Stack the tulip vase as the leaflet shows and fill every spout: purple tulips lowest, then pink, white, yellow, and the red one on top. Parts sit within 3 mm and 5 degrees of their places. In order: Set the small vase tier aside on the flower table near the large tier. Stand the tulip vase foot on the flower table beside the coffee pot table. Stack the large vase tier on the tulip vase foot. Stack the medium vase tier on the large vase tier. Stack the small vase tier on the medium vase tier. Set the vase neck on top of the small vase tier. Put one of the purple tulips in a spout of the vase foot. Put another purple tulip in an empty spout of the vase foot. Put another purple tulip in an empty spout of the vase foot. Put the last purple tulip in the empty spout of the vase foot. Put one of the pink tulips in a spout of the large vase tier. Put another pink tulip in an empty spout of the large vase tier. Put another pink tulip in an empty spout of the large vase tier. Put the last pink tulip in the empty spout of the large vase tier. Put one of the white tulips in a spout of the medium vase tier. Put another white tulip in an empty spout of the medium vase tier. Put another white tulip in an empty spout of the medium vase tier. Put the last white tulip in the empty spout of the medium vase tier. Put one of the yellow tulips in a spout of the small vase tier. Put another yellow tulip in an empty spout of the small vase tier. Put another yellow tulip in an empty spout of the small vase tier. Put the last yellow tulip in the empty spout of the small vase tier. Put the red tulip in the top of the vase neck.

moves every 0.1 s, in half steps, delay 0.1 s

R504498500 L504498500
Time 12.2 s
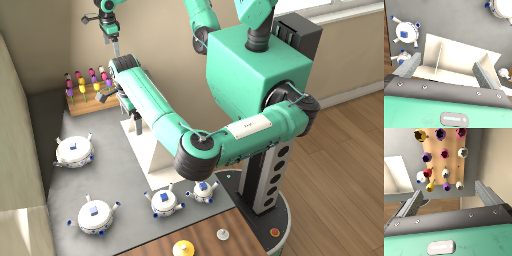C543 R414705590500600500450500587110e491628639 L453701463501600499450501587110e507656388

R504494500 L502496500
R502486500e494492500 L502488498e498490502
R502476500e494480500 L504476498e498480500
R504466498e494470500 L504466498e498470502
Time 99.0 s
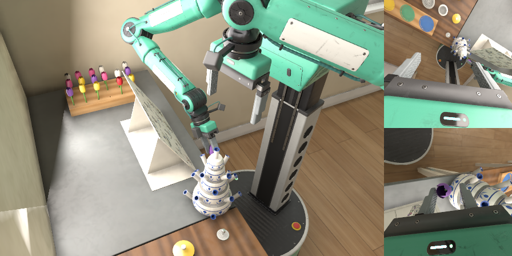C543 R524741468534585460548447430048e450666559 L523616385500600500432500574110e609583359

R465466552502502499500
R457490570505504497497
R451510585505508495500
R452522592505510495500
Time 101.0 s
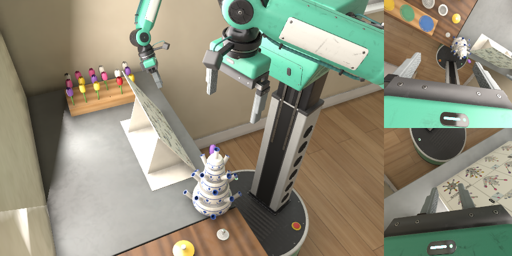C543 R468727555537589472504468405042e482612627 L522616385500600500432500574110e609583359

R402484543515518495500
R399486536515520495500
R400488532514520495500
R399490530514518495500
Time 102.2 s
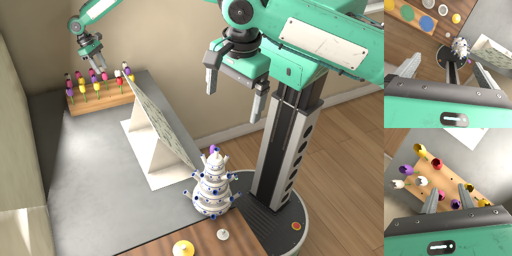C543 R401724576539591484465498406042e458626606 L522616385500600500432500574110e610583359

R443516514
R465510510
R484504507
hold
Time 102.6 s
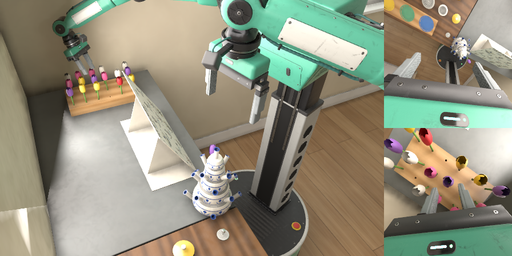C543 R387727578538591484462500407042e450634592 L522616385500600500432500574110e610583359

hold
hold
hold
hold
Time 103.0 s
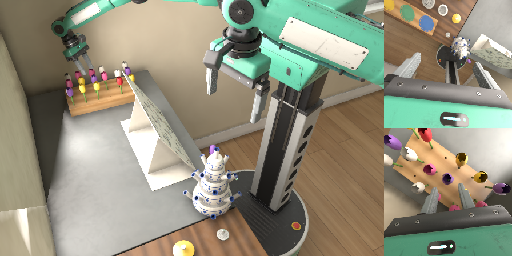C543 R387727579538591485463500407042e450635591 L523616385500600500432500574110e610583359

hold
R504496499
hold
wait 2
R514510495503500503500
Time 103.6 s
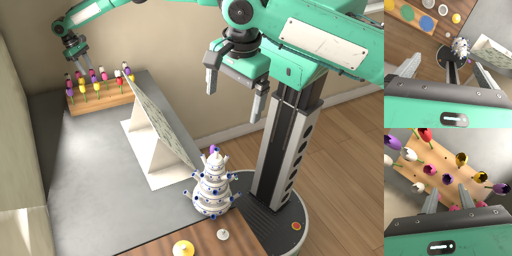C543 R387727579538591485463500407042e450635591 L522616385500600500432500574110e610583359

R523524489507500506497
R527534490505500505500
R525538491503500505497
R520538492
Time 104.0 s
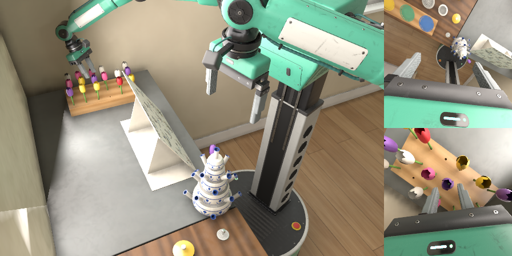C543 R390732577535593488463502407039e451634594 L522616385500600500432500574110e610583359

R518534494500500500497
R516526493
R514520495500500500497
R509510498
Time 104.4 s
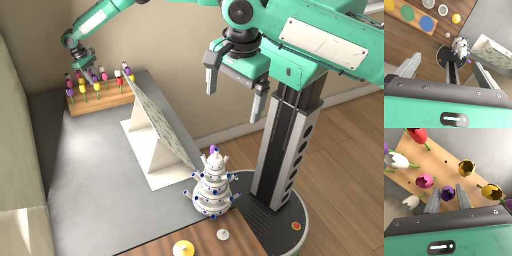C543 R393740576535593488463502407033e451636593 L522616385500600500432500574110e610583359

R506502499500500502497
hold
R504496501500500500500
hold
